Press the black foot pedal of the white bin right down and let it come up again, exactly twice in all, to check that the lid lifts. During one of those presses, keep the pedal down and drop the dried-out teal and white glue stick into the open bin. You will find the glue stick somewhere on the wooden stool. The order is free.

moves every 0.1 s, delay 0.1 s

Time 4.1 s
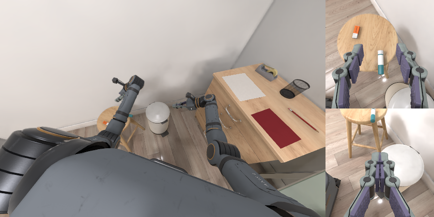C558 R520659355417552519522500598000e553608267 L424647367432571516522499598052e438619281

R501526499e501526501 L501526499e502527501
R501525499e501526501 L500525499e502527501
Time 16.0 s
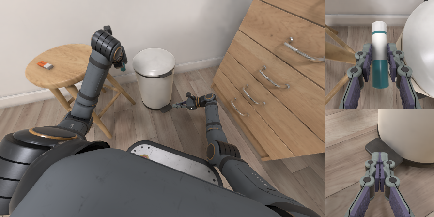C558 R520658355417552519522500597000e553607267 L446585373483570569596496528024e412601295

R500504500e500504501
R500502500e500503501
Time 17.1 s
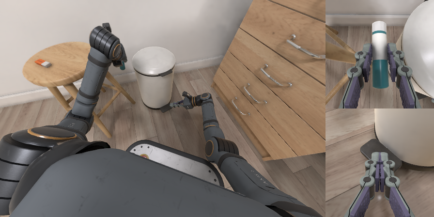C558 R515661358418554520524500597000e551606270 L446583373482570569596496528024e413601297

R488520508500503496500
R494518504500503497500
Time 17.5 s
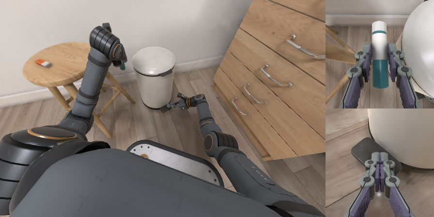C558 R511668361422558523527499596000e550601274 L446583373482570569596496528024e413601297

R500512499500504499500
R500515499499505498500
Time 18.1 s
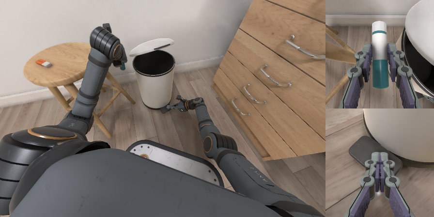C557 R511673361424558528534499594000e549603273 L446583373482570569596496528024e413601297

R501519497
R501517496499503498500
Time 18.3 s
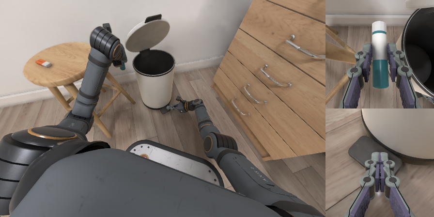C557 R511675361425558530536499593000e549602273 L446583373482570569596496528024e413601297

R501512496499502498500
hold
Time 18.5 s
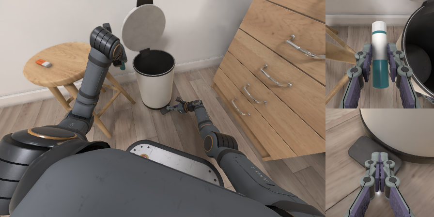C557 R511676362425558531537499593000e550602274 L446583373482570569596496528024e413601297

hold
hold
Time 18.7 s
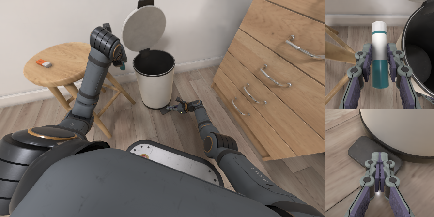C557 R511676362425558531538499593000e549603274 L446583373482570569596496528024e413601297

L506500503500502500500
L513500506499504499500
L527500512499507497500
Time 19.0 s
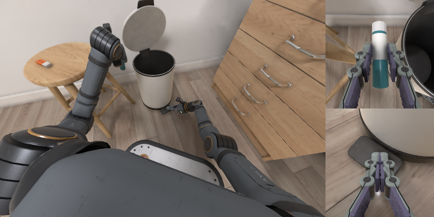C557 R511676362425558531538499593000e549603273 L447583374483570570596496527024e416602298

L539501518499509496500
L551503523499511496500
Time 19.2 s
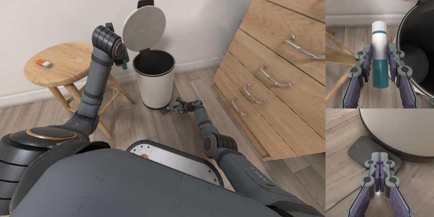C557 R511676362425558531538499593000e549603273 L451583376487571569597495523024e426606300

L558506525499512497500
L561511525499513498500
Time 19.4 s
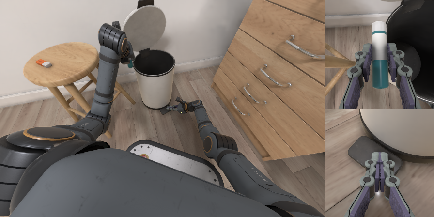C557 R511676362425558531538499593000e549603273 L458583379492572569598493519024e432607301

L560517524498512500500
L555523520498509502500
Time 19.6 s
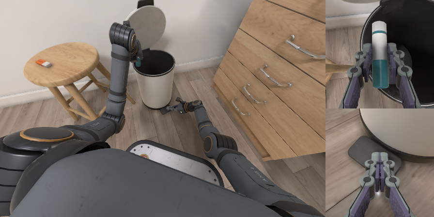C557 R511676362425558531538499593000e549603273 L470586384499573569599492510024e453609301

L547527516498506504500
L534524510499504505500
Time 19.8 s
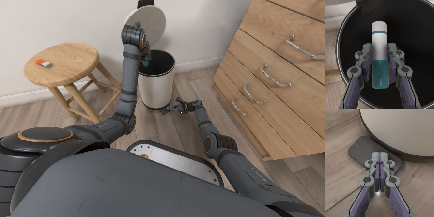C557 R511676362425558531538499593000e549603273 L477588387502574568600492506024e458609300

L522519506500502505500
L511512503
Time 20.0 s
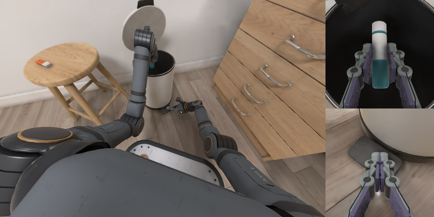C557 R510676362425558531538499593000e549603273 L484593389501574567600495503024e466609298

hold
hold
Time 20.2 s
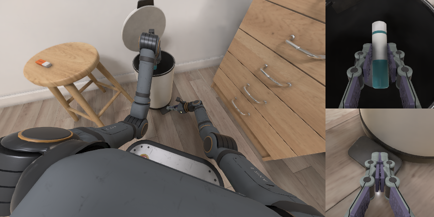C557 R510676362425558531538499593000e549603273 L487595390500574567600498502024e469609296

hold
hold
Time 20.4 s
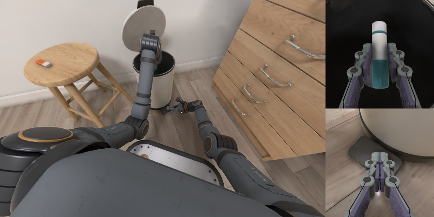C557 R510676362425558531538499593000e549603273 L487596390500574567600498502024e470609296

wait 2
L499501501
L499501502
hold
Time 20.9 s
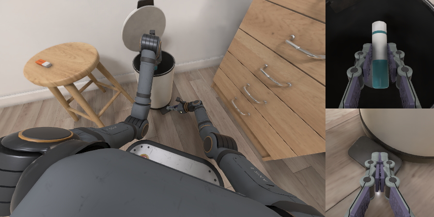C557 R510676362425558531538499593000e549603273 L487596390500574567600498502024e469609296

hold
L500500500
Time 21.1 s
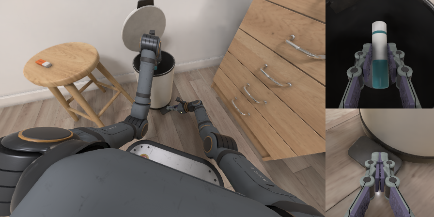C557 R510676362425558531538499593000e549603273 L487596391500574567600498502024e469609296

hold
hold
L500500500499500500531
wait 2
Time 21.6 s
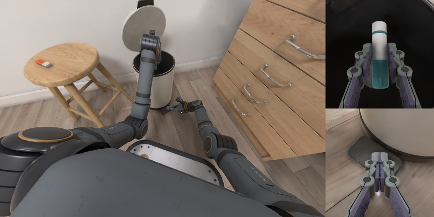C557 R510676362425558531538499593000e549603273 L487596391500574567600498502024e469609296

hold
hold
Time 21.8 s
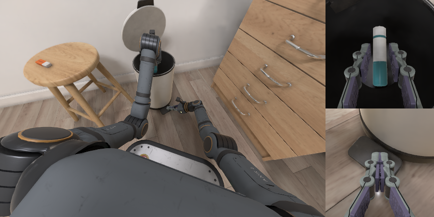C557 R510676362425558531538499593000e549603273 L487596391500574567600498502034e469609296

hold
hold
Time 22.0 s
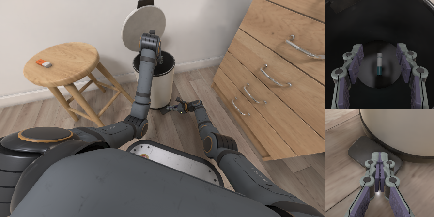C557 R510676362425558531538499593000e549603273 L487596391500575567600498502055e469609296

hold
L498499500500500499500
L495494499501500498500
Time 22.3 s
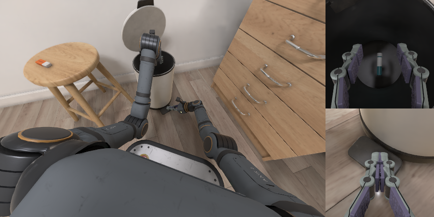C557 R510676362425558531538499593000e549603273 L487596391500575567600498502055e469609296

L487487496501499497500
L476479492501498495500
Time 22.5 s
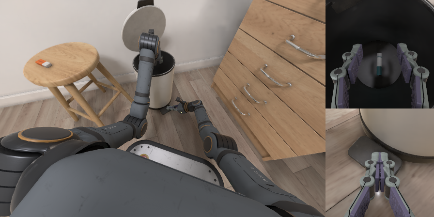C557 R510676362425558531538499593000e549603273 L486595390501574567600497502055e468609297

L464474487502496495500
L452475482502494496500
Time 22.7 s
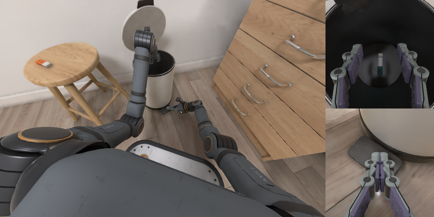C557 R511676362425558531538499593000e549603273 L480590388502573568600493504055e461609299

L445479478502491499500
L440485476502489501500
